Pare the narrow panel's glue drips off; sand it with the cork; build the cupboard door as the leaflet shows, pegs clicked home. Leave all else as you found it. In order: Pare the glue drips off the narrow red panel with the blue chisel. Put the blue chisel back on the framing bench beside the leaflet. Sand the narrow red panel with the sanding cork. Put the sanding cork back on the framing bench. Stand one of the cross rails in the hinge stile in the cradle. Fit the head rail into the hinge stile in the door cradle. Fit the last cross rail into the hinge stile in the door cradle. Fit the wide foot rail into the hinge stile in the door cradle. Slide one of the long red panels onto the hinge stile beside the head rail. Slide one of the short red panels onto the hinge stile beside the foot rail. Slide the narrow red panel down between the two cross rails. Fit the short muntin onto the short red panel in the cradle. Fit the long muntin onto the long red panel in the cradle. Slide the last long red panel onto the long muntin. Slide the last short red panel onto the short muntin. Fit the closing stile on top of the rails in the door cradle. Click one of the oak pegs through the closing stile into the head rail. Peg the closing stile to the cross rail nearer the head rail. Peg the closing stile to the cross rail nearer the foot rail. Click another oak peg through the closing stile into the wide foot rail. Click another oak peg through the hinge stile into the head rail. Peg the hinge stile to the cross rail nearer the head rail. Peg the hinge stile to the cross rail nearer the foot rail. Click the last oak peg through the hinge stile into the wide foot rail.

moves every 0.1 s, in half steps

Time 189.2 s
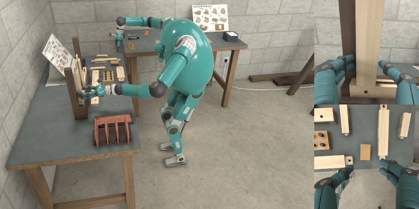C535 R419700744480598496481500598060t500461645i512537646m488538646e491655787 L389694563402496479479502598056t500537646i512464647m488464646e505674535

R443550539501504487500 L543502508501502501500e525496483
R433556546504504484500 L558502503510506501500
R434552545504502484500 L565494496521512498500
R440552542503502486500 L559492482532520495500
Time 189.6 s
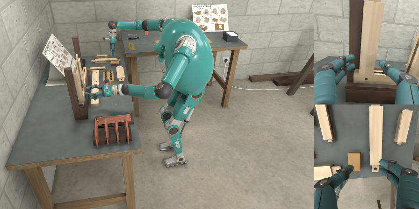C535 R405712753492600498484501599060t500461645i512537646m488538646e480661779 L400694564401498484484494598056t500537646i512464647m488464646e514671529

R447544538504502487500 L552482472541526495500
R461534529504502490500 L556476468539528491500
R473522519 L566470466537532485500e590420456
R487510510 L577466469531534477500e594398463
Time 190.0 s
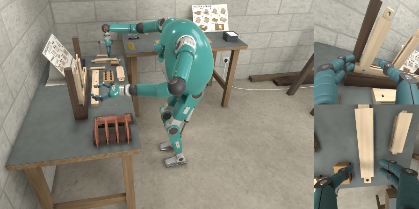C535 R396720759500600499485501599060t500461645i512537646m488538646e470663771 L413689557400507506503465594056t500537646i512464647m488464646e532656518

L584468476521534467500e584378476
L586476483512530459500e573370490
R500500500501500499500e503500500 L575490489504522459500e552394503
L548494494498514470500
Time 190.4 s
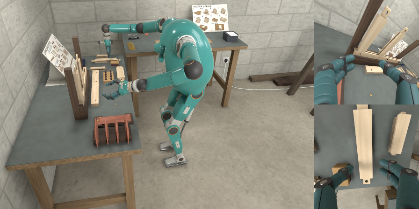C535 R396720760500600500485500599060t500461645i512537646m488538646e470663771 L432685553409532528510453588056t500537646i512464647m488464646e548630516

L525502497497506480500
L517500497497504486500
L515498496497504489500
L515500496497502489500
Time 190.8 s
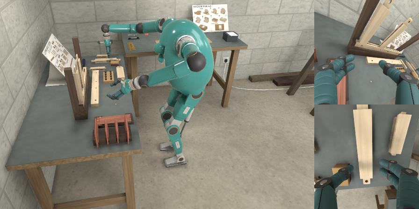C535 R396720759500600500485500599060t500461645i512537646m488538646e469663771 L437685552415544530508454589056t500537646i512464647m488464646e550622517

L515502496497502489500e507482504
L517502497497504489500e511490505
L518502498497504489500e513492504
L521502507497506486500e518508501
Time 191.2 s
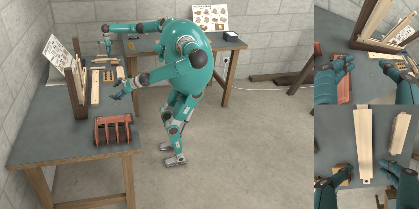C535 R396720759500600500485500599060t500461645i512537646m488538646e469663771 L441686551420551531506455589056t500537646i512464647m488464646e551619518

L523500500494504483500e528526497
L524502487491498480500e528528497
L524500487491498480500e521518498
L527502492490500479500e514508500
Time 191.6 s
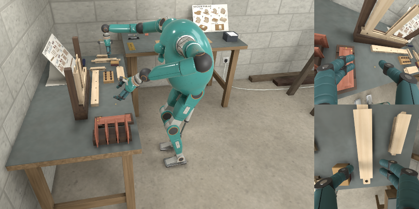C535 R396720759500600500485500599060t500461645i512537646m488538646e470663771 L447687550429564528500460592056t500537646i512464647m488464646e557624517

L537504488484500471500e510496501
L549506481478498459500
R500500500 L551502477474494458500
L546498475470492459500
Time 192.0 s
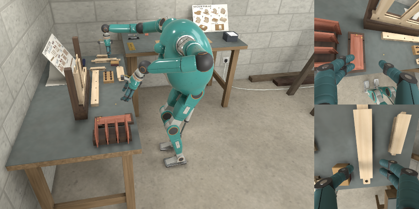C535 R396720759500600500485500599060t500461645i512537646m488538646e470663771 L457688545448584515489476596056t500537646i512464647m488464646e558623518

L538496475471494464500
L531496480475494471500
L520496486481494479500
L513496490486496486500
